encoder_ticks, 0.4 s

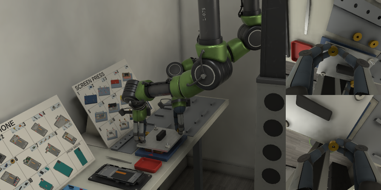R joints -34 -12 87 41 -77 83, 277 -6 863, 0 -1 -100, 51 -86 0, 16, tips 0 -18 145, 12 15 146, -12 14 145. L joints -7 -10 86 40 -64 97, 391 118 863, 1 1 -100, 25 -97 -1, 15, tips 0 18 145, 12 -15 146, -12 -14 145. Torso joints 843. Base. Camera -354 1346 1599, 47 -80 -36, -87 -48 -8
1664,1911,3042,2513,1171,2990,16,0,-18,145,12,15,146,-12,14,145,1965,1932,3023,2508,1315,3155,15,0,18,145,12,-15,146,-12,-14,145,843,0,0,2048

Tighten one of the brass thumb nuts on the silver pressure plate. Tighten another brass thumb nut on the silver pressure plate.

1583,1824,3112,2362,1582,3591,0,0,4,135,12,0,140,-12,2,140,1962,2038,2919,2436,953,2708,0,0,-4,135,12,1,140,-12,1,139,843,0,0,2048
